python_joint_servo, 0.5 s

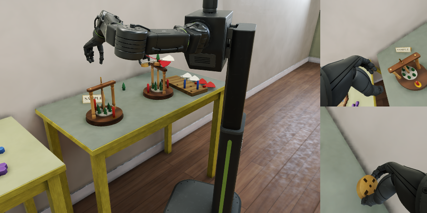R joints 53 64 -67 69 74 -38 8, 583 -481 972, 0 -1 -100, 100 -3 0, 49, tips 13 2 105, 20 64 105, 6 63 105, -8 33 49, -18 33 45. L joints 106 70 -97 122 73 -68 48, 496 248 1197, 0 0 -100, -99 16 0, 40, tips 13 -13 104, 20 -65 105, 6 -66 106, -9 -34 55, -18 -33 50. Torso joints 856. Base. Camera -161 1215 1521, 31 -84 -44, -94 -34 0
right.servo_j([0.923, 1.124, -1.162, 1.209, 1.293, -0.657, 0.136])
right.gripper.move(0.049)
right.move_thumb(0.013, 0.002, 0.105)
right.move_index(0.020, 0.064, 0.105)
right.move_middle(0.006, 0.063, 0.105)
right.move_ring(-0.008, 0.033, 0.049)
right.move_little(-0.018, 0.033, 0.045)
left.servo_j([1.851, 1.219, -1.689, 2.130, 1.267, -1.179, 0.831])
left.gripper.move(0.040)
left.move_thumb(0.013, -0.013, 0.104)
left.move_index(0.020, -0.065, 0.105)
left.move_middle(0.006, -0.066, 0.106)
left.move_ring(-0.009, -0.034, 0.055)
left.move_little(-0.018, -0.033, 0.050)
torso.move(0.856)
base.move(0.000, 0.000, 0.000)

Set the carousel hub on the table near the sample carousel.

right.servo_j([0.949, 1.151, -1.156, 1.251, 1.293, -0.698, 0.151])
right.gripper.move(0.035)
right.move_thumb(0.016, 0.047, 0.094)
right.move_index(0.017, 0.041, 0.098)
right.move_middle(0.005, 0.041, 0.096)
right.move_ring(-0.009, 0.035, 0.047)
right.move_little(-0.018, 0.034, 0.044)
left.move_thumb(0.013, -0.012, 0.104)
left.move_ring(-0.009, -0.034, 0.054)
